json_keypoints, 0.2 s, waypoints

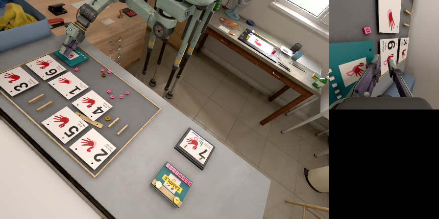R 780 -268 863, 74 -1 -67, 67 -1 74, 20. Base. Camera 1180 486 1554, -58 -14 -80, -56 79 26
{"arm": {"points": [691.0, -267.1, 943.9, 766.5, -267.8, 848.6, 793.4, -268.0, 878.2]}, "base": [0.0, 0.0, 0.000]}

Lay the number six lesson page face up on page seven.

{"arm": {"points": [703.1, -285.9, 924.9, 780.3, -286.5, 830.9, 806.7, -286.5, 861.0]}, "base": [0.0, -0.3, 0.000]}
